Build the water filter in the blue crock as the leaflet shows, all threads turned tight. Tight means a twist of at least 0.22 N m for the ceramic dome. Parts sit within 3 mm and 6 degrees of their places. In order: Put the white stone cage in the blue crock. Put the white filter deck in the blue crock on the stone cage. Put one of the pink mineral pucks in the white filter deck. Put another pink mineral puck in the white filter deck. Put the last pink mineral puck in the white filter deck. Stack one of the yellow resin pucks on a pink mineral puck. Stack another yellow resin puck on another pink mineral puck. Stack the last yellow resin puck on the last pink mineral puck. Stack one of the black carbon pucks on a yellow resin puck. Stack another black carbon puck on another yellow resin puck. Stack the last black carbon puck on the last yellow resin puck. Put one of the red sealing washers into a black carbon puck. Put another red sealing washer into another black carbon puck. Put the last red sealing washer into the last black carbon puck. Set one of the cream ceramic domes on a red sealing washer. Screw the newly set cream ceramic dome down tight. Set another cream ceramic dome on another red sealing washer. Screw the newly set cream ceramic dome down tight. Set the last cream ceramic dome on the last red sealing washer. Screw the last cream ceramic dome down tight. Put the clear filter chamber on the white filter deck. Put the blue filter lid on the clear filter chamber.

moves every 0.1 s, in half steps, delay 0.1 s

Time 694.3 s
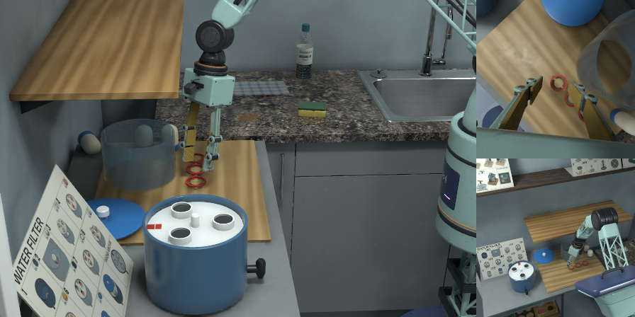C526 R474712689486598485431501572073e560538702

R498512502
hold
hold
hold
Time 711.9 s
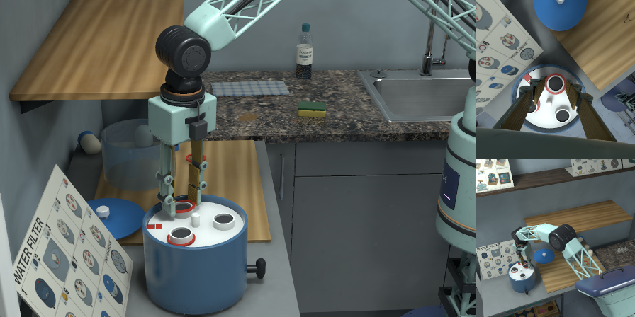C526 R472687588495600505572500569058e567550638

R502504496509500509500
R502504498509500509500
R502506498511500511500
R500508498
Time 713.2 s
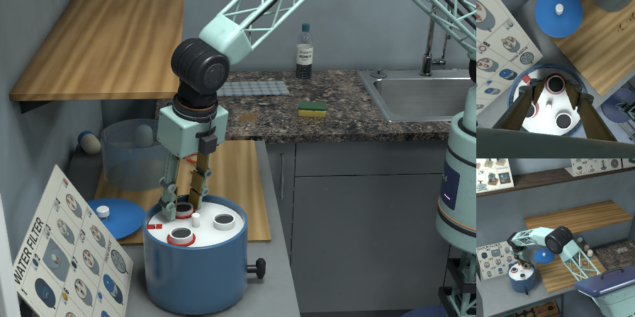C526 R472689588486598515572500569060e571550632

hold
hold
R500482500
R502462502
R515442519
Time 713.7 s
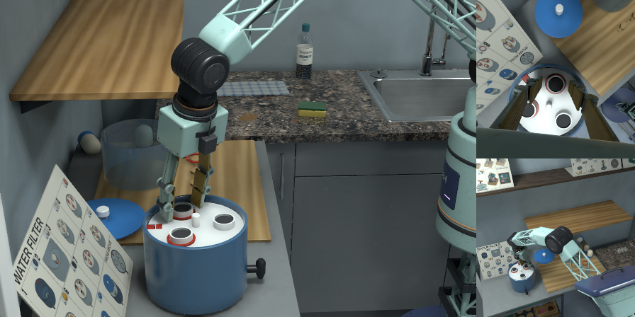C526 R472688588486598515572500569074e571550632

R529436540
R544440563
R551450578500498498500
R550464590502496498500
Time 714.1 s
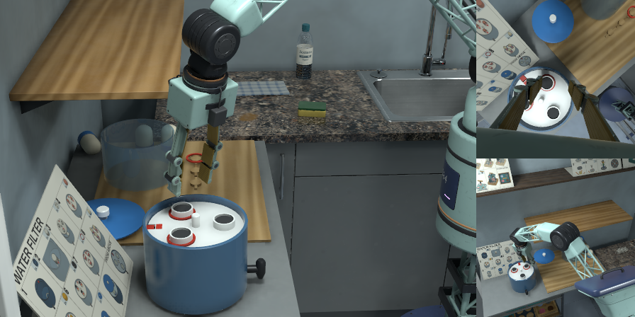C526 R478675596485598514572501569074e579537640

R545476597
R537490603502498496500
R529502606502496496500
R519516608502496496500
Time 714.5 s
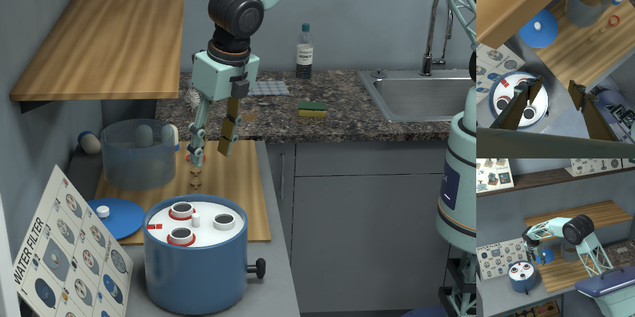C526 R487669616484598513570502571074e588523653

R511526607502496496500
R503536604502496496500
R501542602502496498500
R497546598504496498500
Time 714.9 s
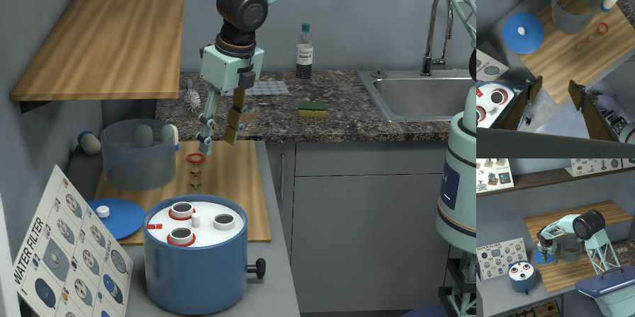C526 R490674637484598513568502574074e589519665

R493550596504496498500
R492556594502496500500
R493558596502496500500
R492556594502496500500
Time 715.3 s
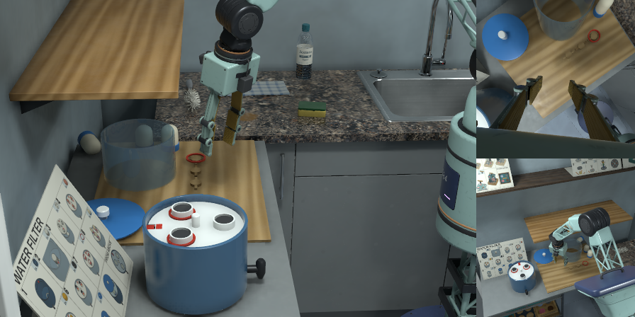C526 R489686661485598512565500576074e583521675

R488556591502494502500
R486556593
R483552595502496500500
R477546597502496500500
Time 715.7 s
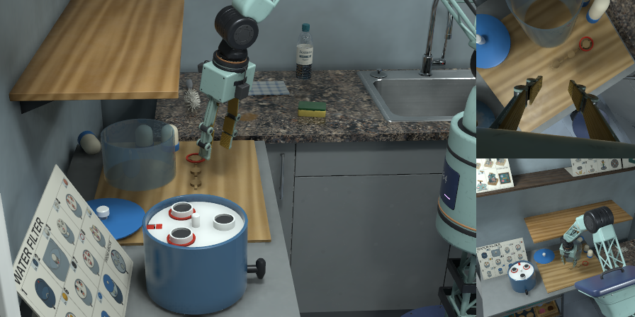C526 R487699682484598512562501579074e575525685

R473540598
R467532598502498502500
R463524598
R461516594
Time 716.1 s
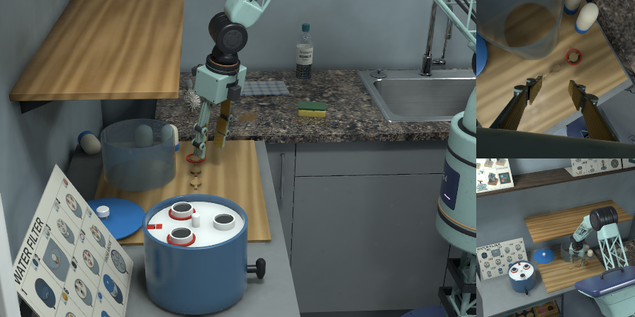C526 R482707701485598511560500580074e566532698

R464512586
R467512570
R472512554
R482514531
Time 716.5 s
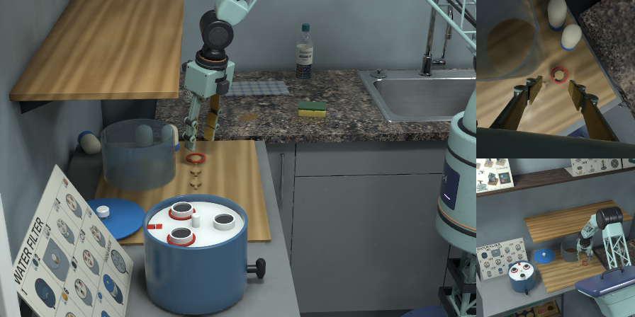C526 R473711722485598511560501580074e561537709

R493516512
R498510500
hold
R500500500
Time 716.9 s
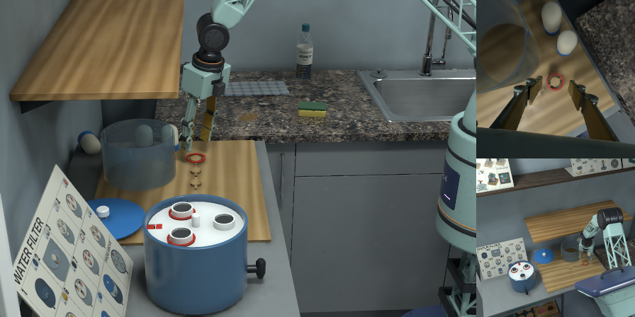C526 R471714726484598511560500580074e559540711

hold
R500502500
R502510500
R504520500
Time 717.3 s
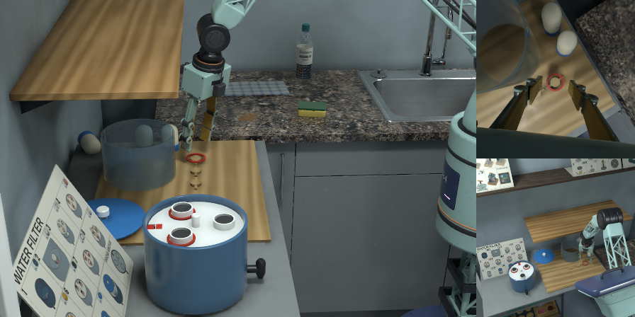C526 R471714726484598512560500580074e559540711

R500528500
R496530500
R496530500
R500530498
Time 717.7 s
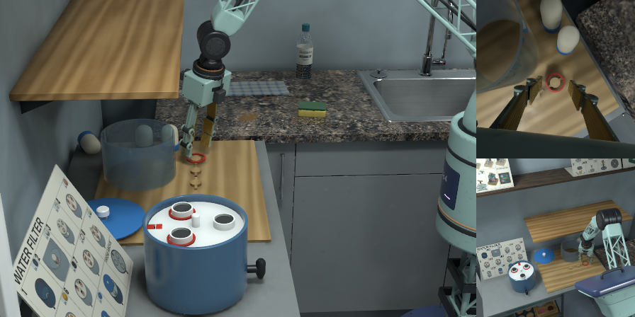C526 R471720726484598512560500580074e556543711

R500524498
R500516500
hold
R500502500
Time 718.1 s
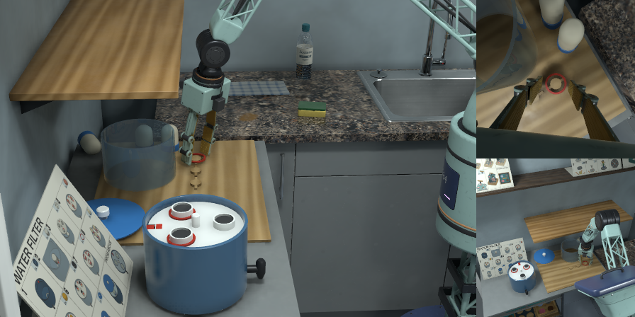C526 R470725726484598512560500580074e553546711

R500500500
R500500500500500500470
hold
hold
hold
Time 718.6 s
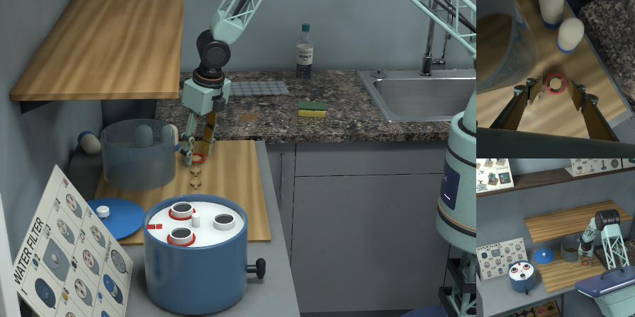C526 R471725726484598512560500580074e553546711

hold
hold
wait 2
R500484498
R503466492
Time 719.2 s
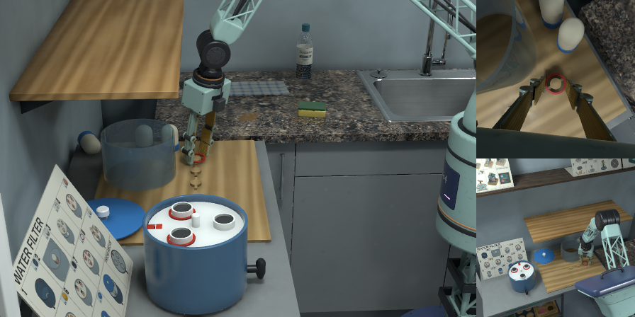C526 R470725726484598512560500580058e553546711

R514456471
R524458446500498498500
R531460422500496498500
R536460408500494496500
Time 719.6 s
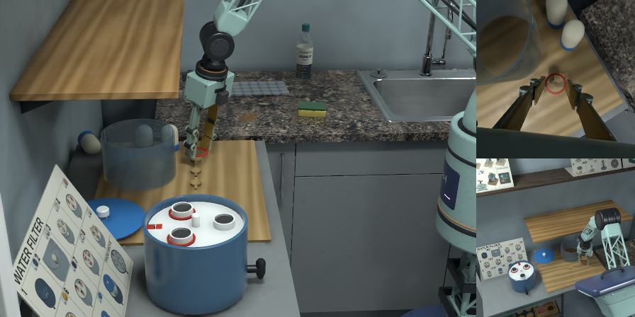C526 R473717720483598512559501581058e559540707

R533462404498490496500
R531464402496488496500
R527466400496486494500
R525466397496482494500
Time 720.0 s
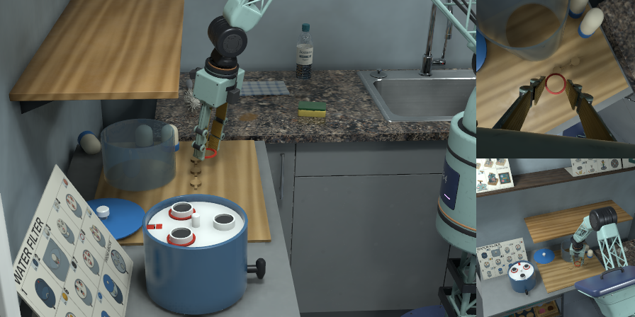C526 R480709702483598512555500584058e567532695

R521466399494482494500
R521464399494482494500
R515464397494480494500
R513464397496480494500
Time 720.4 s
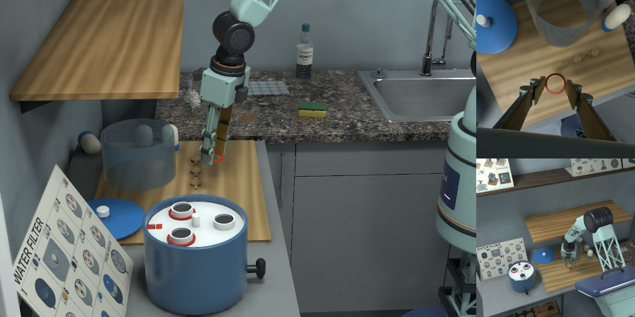C526 R485701680484598509544499590058e573527684

R511466397496482494500
R511466395494482494500
R509466394494482494500
R507466396494480494500
